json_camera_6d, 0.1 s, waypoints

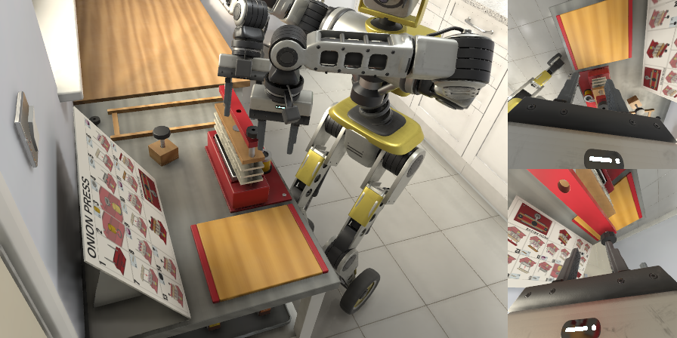R -30 -126 929, -11 97 21, 99 12 -4, 48. L 44 -48 835, -7 73 68, -99 -13 5, 47. Base. Camera 801, 6 -74 -67
{"right": {"position": [-0.030, -0.126, 0.929], "rotation": [0.062, -0.208, 0.976, 0.992, 0.123, -0.037], "gripper": 0.048}, "left": {"position": [0.044, -0.048, 0.835], "rotation": [-0.124, 0.665, -0.736, -0.990, -0.132, 0.047], "gripper": 0.047}, "base": [0.000, 0.000, 0.000]}

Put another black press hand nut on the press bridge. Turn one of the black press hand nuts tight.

{"right": {"position": [-0.075, -0.136, 0.961], "rotation": [0.181, -0.188, 0.965, 0.967, 0.215, -0.139], "gripper": 0.048}, "left": {"position": [0.027, -0.080, 0.864], "rotation": [0.222, 0.670, -0.708, -0.973, 0.102, -0.208], "gripper": 0.047}, "base": [0.000, 0.000, 0.001]}
